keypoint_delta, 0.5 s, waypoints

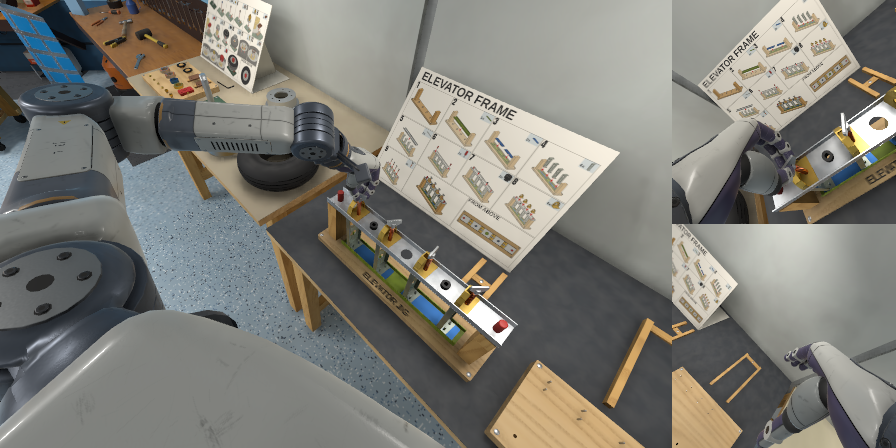R 581 143 -54, 0 100 0, 56 0 83, 96, tips 15 -12 123, 21 106 124, 4 106 125, -13 107 122, -28 104 102. L 54 475 455, 0 100 0, -78 0 -63, 3, tips 15 -39 123, 24 -60 126, 6 -55 124, -10 -40 65, -21 -39 59. Base. Camera 700, 0 79 62, 100 0 0

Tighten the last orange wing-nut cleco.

R502501501499500499499500499 L500500500501501518502501485t502482493i498513495m499507496r500500494l501500495
